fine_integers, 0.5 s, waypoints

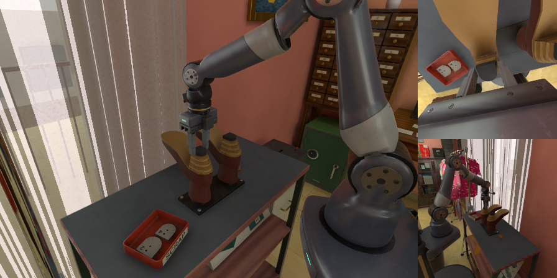R 484 -145 211, 0 -1 -100, -55 -83 1, 45. Camera 351 488 570, 14 -88 -45, -98 -17 3
48354,-14472,21052,30017,-9053,-11,4524

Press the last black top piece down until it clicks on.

48053,-14236,22124,30021,-9054,4,4524
